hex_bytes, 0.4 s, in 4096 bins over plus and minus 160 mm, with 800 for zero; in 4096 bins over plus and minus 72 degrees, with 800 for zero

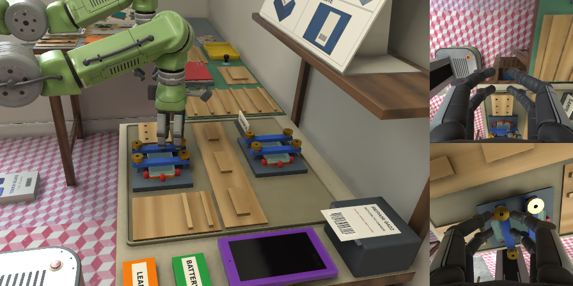R -81 449 748, -1 100 0, -2 0 -100, 31, tips 19 -24 147, 18 23 146, -18 23 147, -18 -23 146. L -179 392 1027, 0 100 0, 99 0 17, 21, tips 19 19 147, 18 -18 146, -18 -18 146, -18 18 146. Base. Camera 512, 3 52 85, 100 -5 0

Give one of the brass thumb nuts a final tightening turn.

8077F97FD7FA7FD800C048008008008008008008008008008008008007FF7F87FB800800800D5F800800800800800800800800800800800800800800800
